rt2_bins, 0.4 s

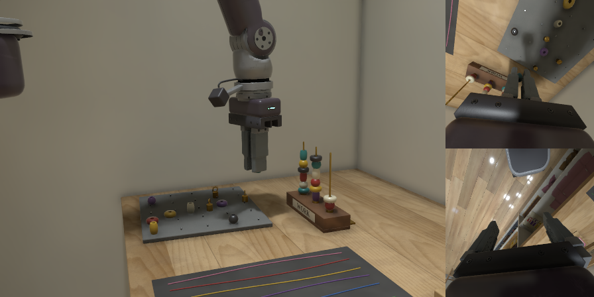R 326 -126 221, 0 0 -100, 0 100 0, 94. L 276 543 98, 0 0 -100, -89 45 0, 13. Base. Camera 590 -124 291, -49 85 -21, 87 49 -4

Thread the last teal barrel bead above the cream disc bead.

0 128 128 128 128 128 128 0 184 126 172 127 128 98 254 128 128 128
